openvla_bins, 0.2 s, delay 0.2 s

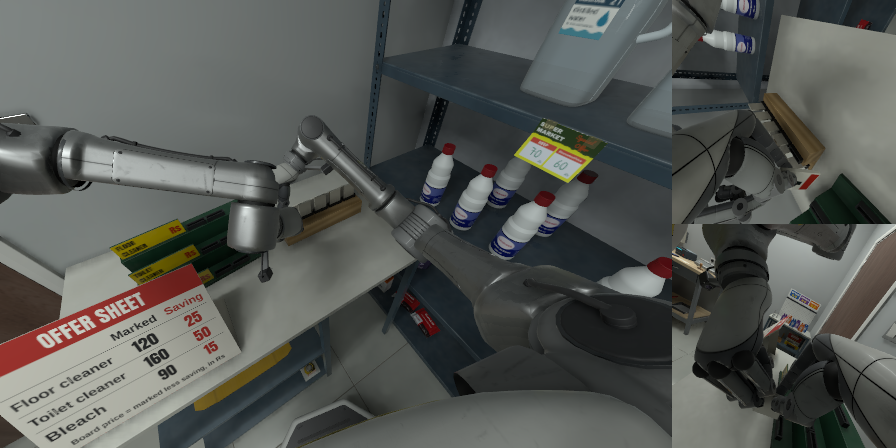R -171 -10 624, -18 86 47, -80 15 -58, 0, tips 17 40 134, 18 59 136, 7 49 68, -11 47 60. L -159 22 621, -56 15 82, -77 28 -58, 0, tips 17 -41 134, 18 -57 136, 7 -47 72, -11 -44 63. Base. Camera 657, 0 -68 -73

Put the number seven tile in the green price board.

131 119 125 128 131 130 0 127 124 128 127 131 128 128 128 129 128 128 129 122 137 133 130 123 121 0 128 128 128 128 128 128 128 128 128 128 127 127 128 128 128
